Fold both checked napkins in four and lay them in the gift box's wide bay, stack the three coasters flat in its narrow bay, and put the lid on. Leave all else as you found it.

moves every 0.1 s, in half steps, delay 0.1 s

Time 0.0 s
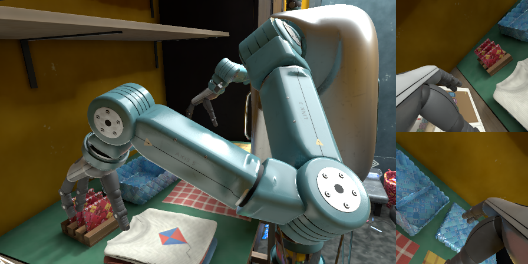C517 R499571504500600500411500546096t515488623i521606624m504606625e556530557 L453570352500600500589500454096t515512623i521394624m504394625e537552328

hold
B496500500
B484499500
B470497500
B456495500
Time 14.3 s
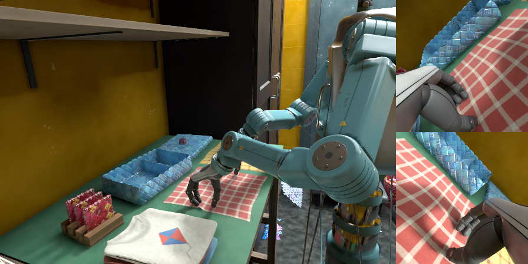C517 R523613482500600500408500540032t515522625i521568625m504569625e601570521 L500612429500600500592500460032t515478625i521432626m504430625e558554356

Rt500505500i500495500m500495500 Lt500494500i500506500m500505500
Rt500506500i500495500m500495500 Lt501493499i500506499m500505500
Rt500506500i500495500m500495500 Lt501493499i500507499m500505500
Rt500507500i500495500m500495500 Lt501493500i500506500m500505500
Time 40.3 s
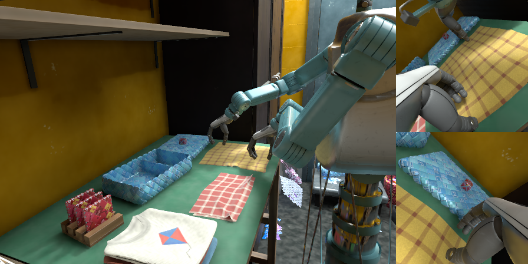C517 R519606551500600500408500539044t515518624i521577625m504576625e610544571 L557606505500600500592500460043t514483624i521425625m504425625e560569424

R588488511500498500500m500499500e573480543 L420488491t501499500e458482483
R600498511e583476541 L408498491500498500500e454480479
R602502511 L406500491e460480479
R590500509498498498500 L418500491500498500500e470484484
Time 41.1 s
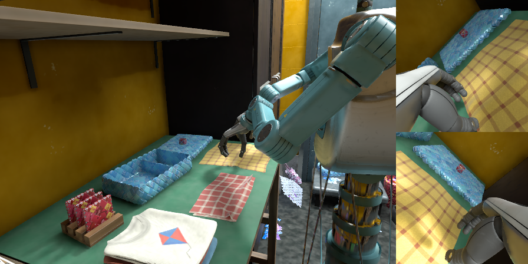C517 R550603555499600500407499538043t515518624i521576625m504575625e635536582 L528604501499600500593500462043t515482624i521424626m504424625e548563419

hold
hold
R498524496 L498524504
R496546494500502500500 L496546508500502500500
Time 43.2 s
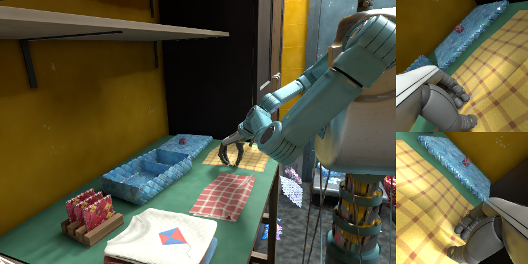C517 R550612554499600500408500538021t515525625i521561625m504560625e634541579 L527612503499600500592501461023t515476624i521439626m504439625e551564419

Rt500508499i500495500m500495500 Lt500495500i500506500m500505500
Rt500508499i500495500m500495500 Lt500495500i500504500m500505500
Rt500507499i500495500m500495500 L498512498t501494500i500505500m500505500
Rt500506500i500494500m500495500 Lt501493500i500505500m500505500
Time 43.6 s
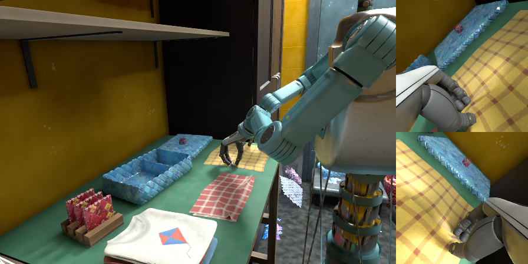C517 R550613554499600500408499538008t515532624i521555626m504554625e634541579 L528612503499600500592501461014t514473625i521445625m504445625e551564419

Rt500505500i500494500m500495500 Lt501493500i500505500m500505500
Rt500505500i500494499m500495500 Lt501492499i500506499m500505500
Rt501507499i500494498m500494499 Lt501491499i500505499m500505500
Ri499496499m500498499 Lt501490499i500504499m500504500
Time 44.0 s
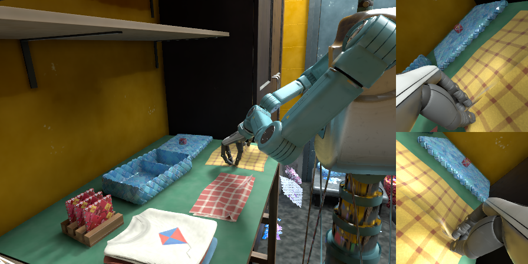C517 R549612554499600500408499538002t514534625i522551626m504550626e634541579 L528612503500600500592500461005t514470625i521451625m504451625e551564419

Rt501511497i499493498m500497498
Rt502514496i499492497m500496498 Lt501491499
Lt501493498
Ri499493497 Lt502489497i499505498m500503499
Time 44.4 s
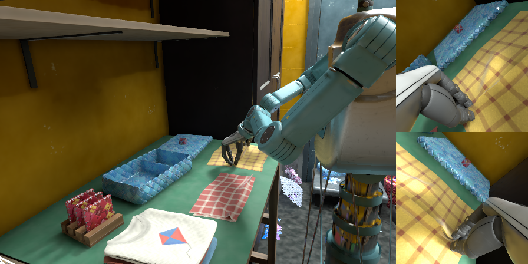C517 R549612554499600500408499538000t514534625i522548625m504550626e634541579 L528612503500600500592500461000t514468625i521452625m504453625e551564419

Rt502514496m501495497 Lt502486496i499508497m501504498
Lt502486496
hold
Rm500495498
hold
R502506500 L498510496
R502500500 L498504496
R502494500 L498496498
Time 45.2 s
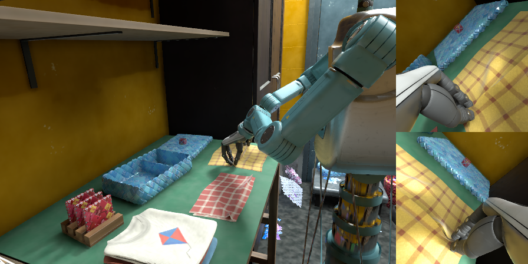C517 R549612554499600500408499538000t514534625i521548625m504550626e634541579 L528612503500600500592500461000t514467625i522453625m505454625e551564419

R502486500 L498488498
R502484500i499494498 L498484498
R500490500
L500498500
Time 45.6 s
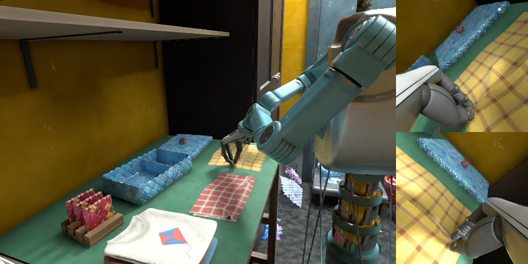C517 R550610554499600500408499538000t514534625i521548625m504550626e634540580 L527610502499600500592501462000t514467625i522453625m505453625e550564419

hold
Ri499493497
hold
R496484500 L496484500
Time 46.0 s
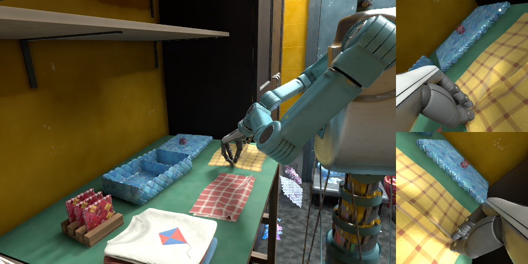C517 R550610554499600500408499538000t514534625i521548625m504550626e634540580 L528610502499600500592501462000t514467625i522453625m505453625e550564419

R488458500 L488458502e480484502
R476430500t502515496 L476430502
R464412500502500502500 L466410504502500502500
R452404503504500506500e468472510 L454404505504500506500
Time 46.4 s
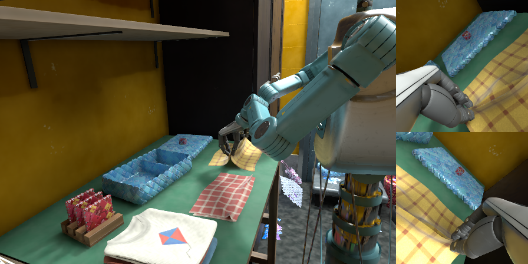C517 R545596554498600501408498538000t514534625i521548625m504550626e631536581 L523597503498600500592502462000t514467625i522453625m505453625e545560420

R442406507504500512500 L442406509504500512500
R436412509506500516500 L436412511506500516500
R434420509508500518500 L436418511508500518500e466460504
R458458503 L458458501506500512500
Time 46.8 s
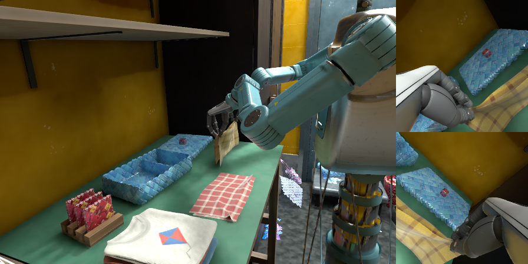C517 R532577555488599505408487538000t514534625i521548625m504550626e623533582 L510578505488599505592513462000t514467625i522453625m505453625e538552422

R500518492500500500500 L498520490500500500500
R536562483496500488500 L536562483494500490500
R554570477492500482500 L554570479492500482500
R560566475490500478500 L558566475490500478500
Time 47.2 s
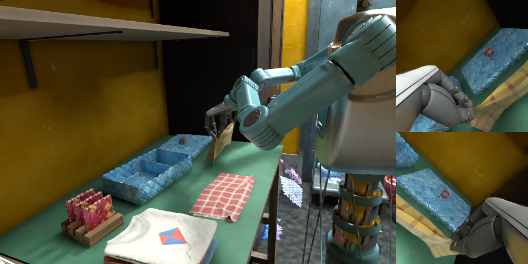C517 R536586552494600502408493538000t513534625i521547625m504550626e625535581 L515586502493600502592507462000t514467625i522453625m505453626e540556419

R560564473490500478500m501494498 L560564473490500476500
R560562475490500476500 L560562473490500476500
R560562475490500476500m500494497e512506498 L560562473490500476500e522522486
R556560475490500476500e508506498 L556558475488500478500e520518490
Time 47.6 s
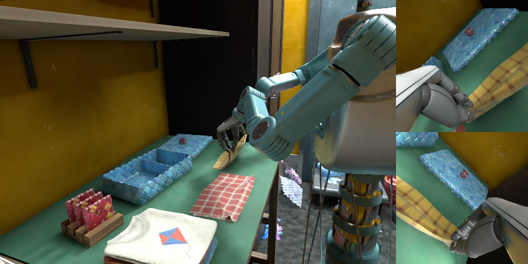C517 R550599547511599496408512538000t514533626i521547624m504549627e628538580 L528599496511599495592488462000t514467625i522453625m505453625e546561416

R550554477488500476500m500495497 L552554479488500476500e518518494
R546546481488500476500i499493497 L546548481490500474500
R542540483490500476500 L540540483490498476500
R530528486492500482500 L530528486492500482500
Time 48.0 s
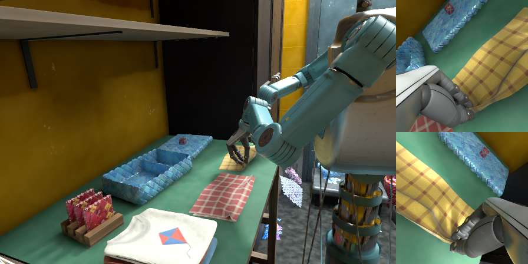C517 R561609542528595488412530537000t513533626i522547624m504549626e629540579 L539610491528595488588470464000t514467625i522453625m505453625e550565415

R514514494 L514514494496500492500
hold
hold
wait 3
R508496496t503513496i499497499m500498498 L510496496t502488497i499504499m500501499
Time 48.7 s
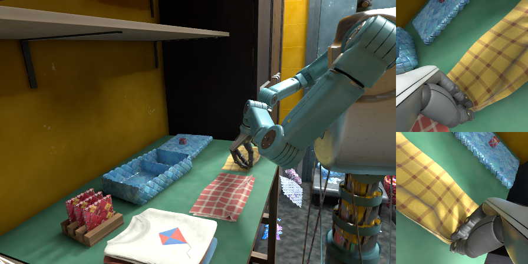C517 R563611541531594487413534536000t513533626i522546624m504549626e629540579 L541611490531594487587466464000t514467625i522453625m505453625e550566415

R516490492t502502498i500510502m500509500 L518490492t501499499i500491502m499489501
R516470492502500504500t502490499i501523502m500517500 L516472492502500504500t501510499i500479502m499480501
R514452498504500510500t502484499i500525501m501521500 L510456496504502510500t501515499i501473501m500477500
R530448518506500510500i499521499m501516499 L516452502506514512500i499478500m500485499
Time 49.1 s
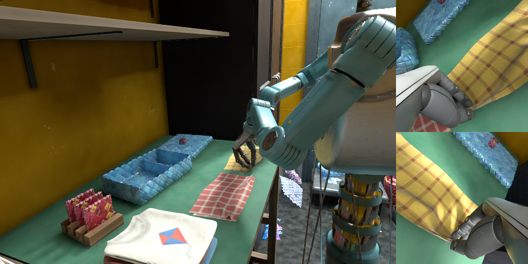C517 R565606540529595487412532536014t515530624i522559627m504560626e632538581 L544607489529595488588468464015t515471624i522442627m504439626e551566413

R555458537504500506500m500512500 L526460504510528510500t500508500i499488498m500489499
R575474553m500506500 L534478506510542508500i499496499
R585488559498500498500 L540494507510552504500
R589496563 L542502509510556502500e486492478
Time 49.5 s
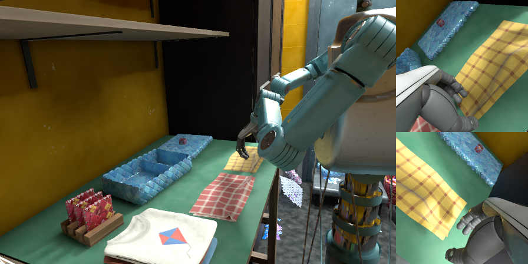C517 R578599549525596490411527537041t516518624i521575626m504575625e649524585 L549601490519597488579478442042t515482624i521425625m504425625e549565410

R591500563498498496500 L542504509510556502500e484490478
R593508555 L544504509510556504500e486490482
R595520543498500496500 L544504507510556504500
R596538519 L546504507510556502500
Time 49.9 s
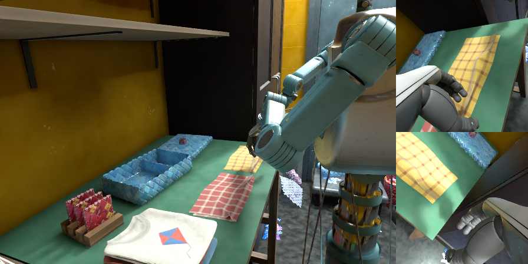C517 R597600561527596489411529536042t515518624i521575626m504575625e664507584 L558601492511599489549485414042t515482624i521425625m504425625e546563406

R592552499498500496500 L544506507510556502500
R590562487 L542504509510556502500
R586564485498500496500 L542504509510556502500
R586564483 L542506507510556502500
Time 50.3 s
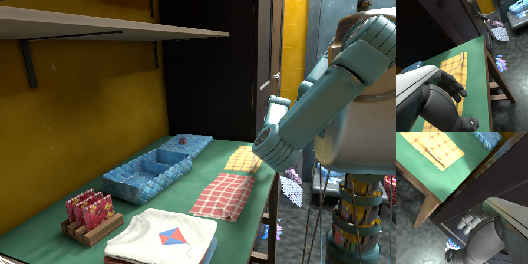C517 R617611561529595487412532536042t515518624i521575626m504575625e667504583 L567602494505600492510492401042t515482624i521425625m504425625e543561405

R580560483500500496500 L542506507510556502500
R564548487 L542504507510554502500
R546534491500500498500 L538502507508548502500
R524518494 L522502504506530502500
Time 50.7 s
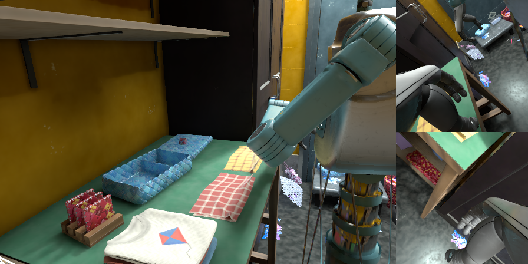C517 R632622558531594487413534536042t515518624i521575626m504575625e667508583 L576603496501600498470499405042t515482624i521425625m504425625e541558407

R508506498
hold
L500500500
B501500500
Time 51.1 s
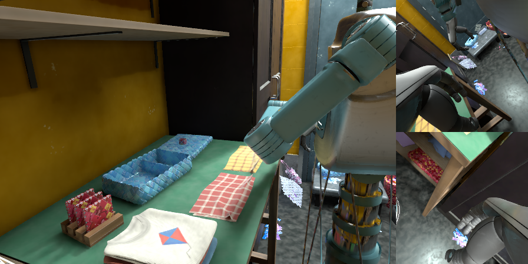C517 R634624558532594487413534536042t515518624i521575626m504575625e667508583 L577604496500600500462500408042t515482624i521425625m504425625e540558408

B509498500
B523495500
B538491500
B548488500
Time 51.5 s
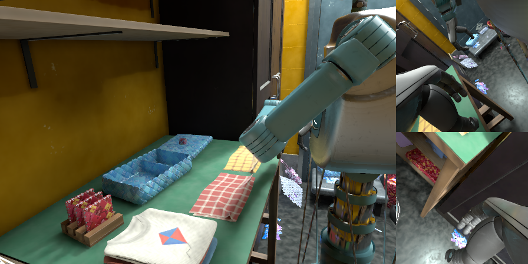C517 R627623563531594487413534536042t515518624i521575626m504575625e659508588 L570603501500600500462500407042t515482624i521425625m504425625e533558413

B552487500
B548489500
B539491500
B525494500
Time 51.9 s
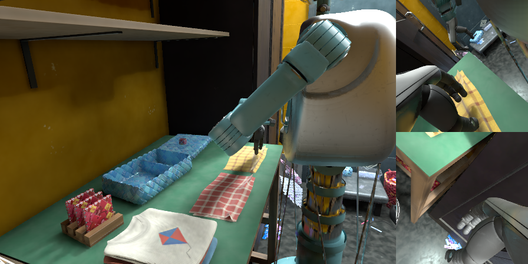C517 R609624576532594487413534535042t515518624i521575626m504575625e642508601 L552604514500600500462500407042t515482624i521425625m504425625e515558425

B510497500
hold
hold
hold
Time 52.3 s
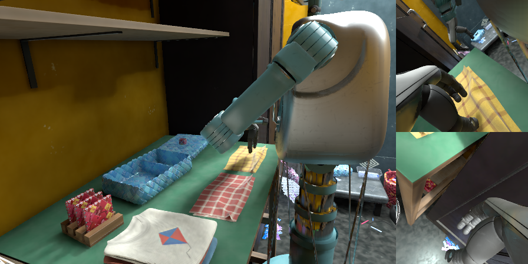C517 R607623577532594487413534536042t515518624i521575626m504575625e640508602 L551603515500600500462500407042t515482624i521425625m504425625e513558427

hold
hold
hold
L494522504
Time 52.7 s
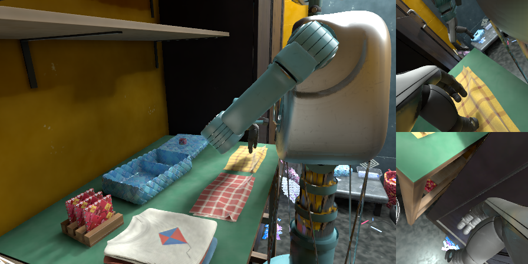C517 R607624577532594487413534536042t515518624i521575626m504575625e640508602 L551604515500600500462500407042t515482624i521425625m504425625e513558427

L488544510
L490548508
L496538504
L500522500
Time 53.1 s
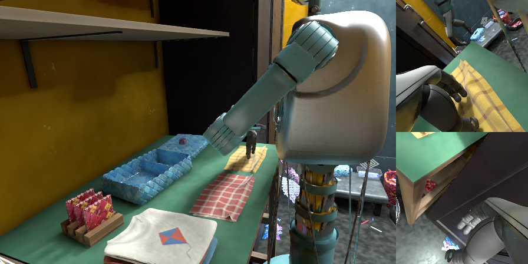C517 R607624577532594487413534536042t515518624i521575626m504575625e640508602 L549612517500600500462500408042t515482624i521425625m504425625e515560427

L500508500
Lt500499500i500499500
hold
Lt500497500i500502500m500502500
Lt500495500i500504500m500504500
Lm500504500
Lt500495500i500504500m500504500
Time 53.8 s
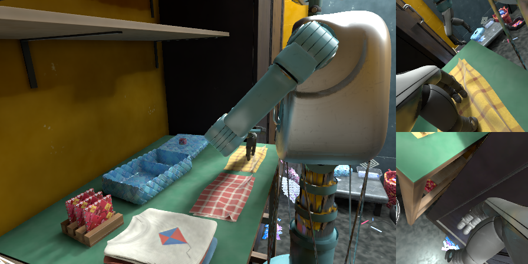C517 R607624577532594487413534536042t515518624i521575626m504575625e640508602 L549613517500600501462501408037t515480624i521428625m504428625e516560427

Lt500496500i500504500m500504500
Lt500496500i500504500m500504500
Lt500495500i500504500m500504500
Li500504500m500504500
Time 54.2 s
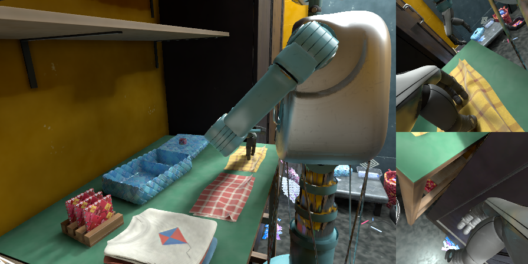C517 R607624577532594487413534536042t515518624i521575626m504575625e640508602 L549612517500600501462501407030t515477624i521432625m504433625e516560427

Lt500495500i500504500m500504500
Lt500495500i500504500m500505500
Lt500495500i500504500m500505500
L500508498t500495500i500504500m500505500
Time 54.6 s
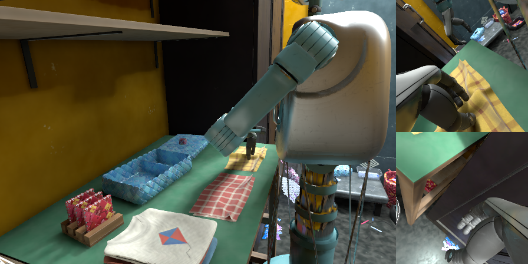C517 R607624577532594487413534536042t515518624i521575626m504575625e640508602 L549612517500600501462500407021t515473625i521436625m504438625e516560427

Lt500494500i500505500m500505500
Lt501494500i500505500m500505500
Lt501493500i500505500m500505500
Lt501493499i500505500m500505500
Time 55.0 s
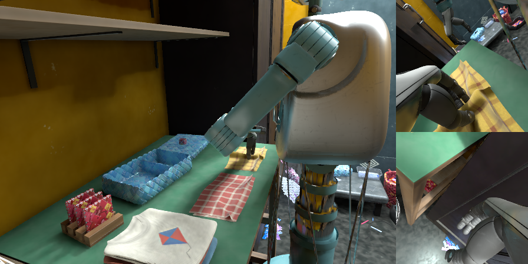C517 R607624577532594487413534536042t515518624i521575626m504575625e640508602 L549612517500600500462500407012t515469625i521442625m504444625e516560427

Lt501492499i500505500m500505500
Lt500497499i500506500m500506500
Li500506500m500506500
Li500507499m500500499
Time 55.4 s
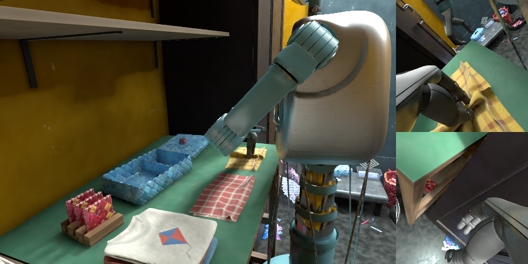C517 R607624577532594487413534536042t515518624i521575626m504575625e640508602 L549612518500600501462501408005t515468625i521447626m504449626e516560428

Lt501496499i500503499m500501499
Lt501491498i500504498m500502499
Lt501488497i499506497m501505499
Lt502488497
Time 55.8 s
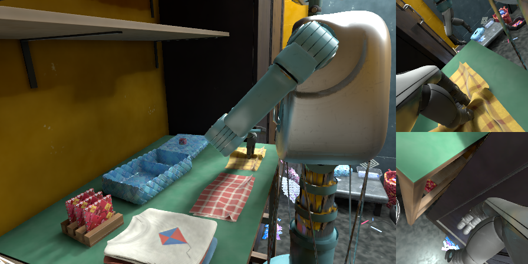C517 R607624577532594487413534536042t515518624i521575626m504575625e640508602 L549612517500600501462501408001t514467625i521451625m504450625e516560427

Lt502487497i499505498
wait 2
Li500505498m500504498
L498506496
L498502496
L498496498t502486496i499505498m500504499
L498488498m500504499
